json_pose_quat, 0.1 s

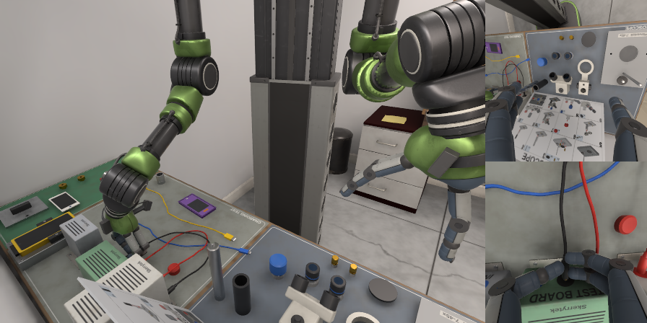R 377 -273 32, 5 10 -99, 16 98 10, 2, tips 0 -11 128, 12 7 131, -12 9 130. L 329 281 299, -5 -30 -95, 31 90 -30, 126, tips 0 75 145, 12 -74 147, -12 -74 147. Base. Camera 700 222 569, -78 -40 -48, -43 90 -5
{"right": {"position": [0.377, -0.273, 0.032], "rotation": [0.023, 0.079, 0.995, 0.050], "gripper": 0.002, "thumb": [0.000, -0.011, 0.128], "index": [0.012, 0.007, 0.131], "middle": [-0.012, 0.009, 0.130]}, "left": {"position": [0.329, 0.281, 0.299], "rotation": [0.001, 0.158, 0.976, -0.153], "gripper": 0.126, "thumb": [0.000, 0.075, 0.145], "index": [0.012, -0.074, 0.147], "middle": [-0.012, -0.074, 0.147]}, "base": [0.000, 0.000, 0.000]}

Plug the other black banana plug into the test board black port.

{"right": {"position": [0.392, -0.275, 0.035], "rotation": [0.026, 0.079, 0.995, 0.050], "gripper": 0.000, "thumb": [0.000, -0.003, 0.123], "index": [0.012, -0.001, 0.126], "middle": [-0.012, 0.001, 0.126]}, "left": {"rotation": [0.001, 0.158, 0.976, -0.152]}}
